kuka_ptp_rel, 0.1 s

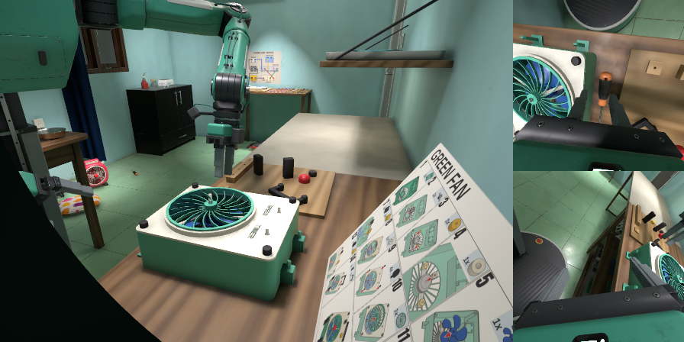R joints -20 6 -17 126 -126 91 -121, 268 -3 863, -13 81 -57, 60 52 61, 110. L joints 82 69 -117 121 75 -51 -114, 429 309 878, 4 -22 -97, -20 95 -22, 39. Torso joints 728. Base. Camera 894 -204 1153, -53 76 -37, 82 57 -1

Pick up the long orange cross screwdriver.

L: PTP_REL {A1 -1.30, A2 0.31, A3 -0.23, A4 -0.81, A5 -0.83, A6 1.90, A7 0.36}
